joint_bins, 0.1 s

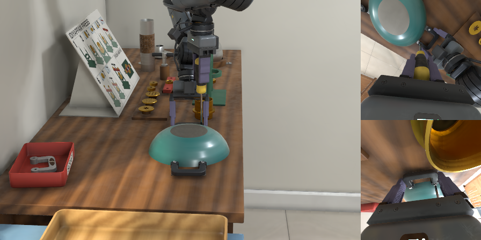R joints -7 34 -86 77 19 -15 17, 72 -102 22, 26 42 -87, -86 52 0, 85. L joints 21 1 -99 89 -75 -69 -16, 56 -62 171, 0 1 -100, -17 -99 -1, 30. Torso joints 741. Base. Camera 910 1319 643, -46 -81 -35, -87 50 -1

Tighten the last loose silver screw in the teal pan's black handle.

128 128 128 128 128 128 128 204 138 123 116 128 129 140 99 1 128 128 128 128
